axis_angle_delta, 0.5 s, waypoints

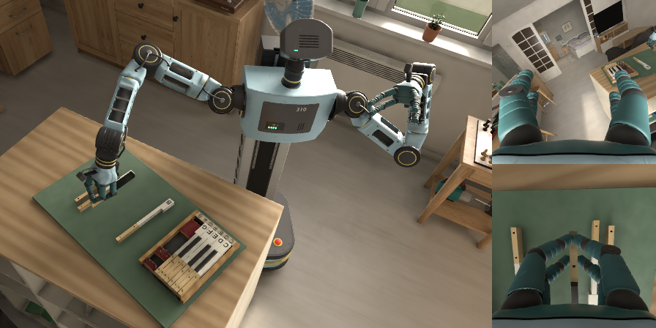R 349 -628 91, 26 -25 -93, -70 -71 0, 0, tips 19 -7 130, 19 5 131, -19 11 130, -19 -12 131. L 278 257 440, 74 -66 -8, -63 -65 -42, 112, tips 19 66 131, 19 -66 131, -19 -66 131, -19 66 131. Base. Camera 1109 -341 1184, -63 14 -76, 8 99 12

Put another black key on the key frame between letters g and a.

right position: 8.8 8.4 1.5; rotation: -0.12 0.85 0.51 0.9; thumb: -0.1 1.8 -1.0; index: 0.0 -2.8 -1.9; middle: 0.0 -2.8 -1.7; ring: 0.0 2.9 -1.7
left position: 0.1 0.0 0.0
base: 0.0 0.0 0.0
